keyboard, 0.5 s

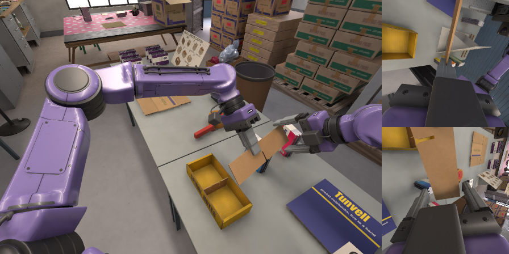R 286 390 384, -45 71 55, -44 -71 55, 78. L 175 385 325, 45 71 -55, 44 -71 -55, 2. Base. Head 26 43. Camera 699, 0 68 74, 100 0 0

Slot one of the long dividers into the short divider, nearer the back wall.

R> d25 r53 s55 L> a15 f53 w13 i2 q14 j16
